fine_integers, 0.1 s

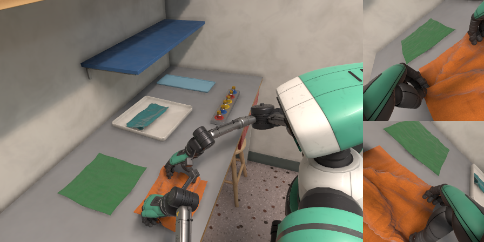R 523 -103 20, -10 1 -100, 100 2 -10, 83, tips 15 -2 124, 21 96 125, 4 95 125, -13 96 122, -28 96 106. L 514 91 36, 4 -11 -99, -100 8 -5, 0, tips 15 -52 119, 22 -59 125, 4 -56 125, -12 -52 122, -28 -54 109. Base. Camera 213 526 760, 35 -75 -56, -92 -40 -5
52270,-10290,1970,-21452,-21894,922,8303,1487,-219,12430,2111,9637,12536,364,9532,12513,-1259,9625,12194,-2789,9612,10617,51405,9060,3567,20969,-22705,1737,0,1454,-5203,11892,2198,-5867,12540,392,-5606,12464,-1230,-5203,12196,-2807,-5399,10941,0,0,0

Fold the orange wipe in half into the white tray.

53027,-10340,1537,-21375,-21831,1006,9249,1490,-360,12432,2105,9652,12538,367,11094,12496,-1258,9777,12191,-2786,9783,10561,51527,9047,3484,20965,-22695,1719,0,2242,-8556,9248,1945,-3000,11006,466,-4184,11777,-1230,-5195,12197,-2793,-5479,10941,5,-1,2
